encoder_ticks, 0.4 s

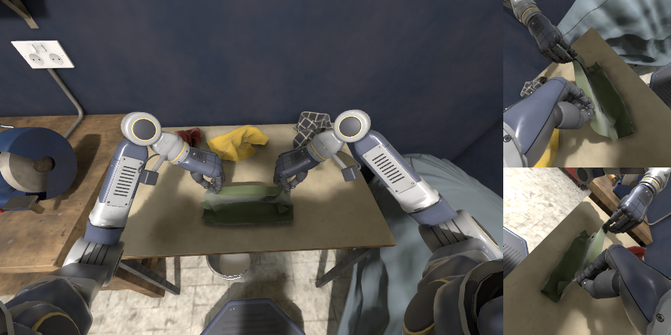R joints 50 60 -69 98 90 -88 -48, 427 -122 925, 0 2 -100, -1 100 2, 0, tips 14 45 123, 25 44 124, 4 51 127, -13 47 122, -27 49 109. L joints 30 46 -43 97 71 -105 -47, 434 91 930, 0 0 -100, 0 100 0, 0, tips 15 -48 122, 22 -57 126, 4 -49 124, -13 -49 122, -27 -50 109. Torso joints 545. Base. Head -3 50. Camera 111 -5 1401, 64 -3 -77, -5 -100 0
2611,2728,1266,3164,3076,1046,1498,0,14,45,123,25,44,124,4,51,127,-13,47,122,-27,49,109,2391,2566,1558,3152,2855,857,1517,0,15,-48,122,22,-57,126,4,-49,124,-13,-49,122,-27,-50,109,545,0,0,2048,2013,2616

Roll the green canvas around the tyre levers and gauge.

2611,2728,1266,3164,3076,1046,1498,0,18,60,116,20,36,120,4,42,122,-13,48,122,-27,49,109,2437,2601,1484,3152,2902,904,1532,0,18,-63,115,20,-45,121,5,-46,122,-13,-49,121,-27,-50,109,545,0,0,2048,2012,2616
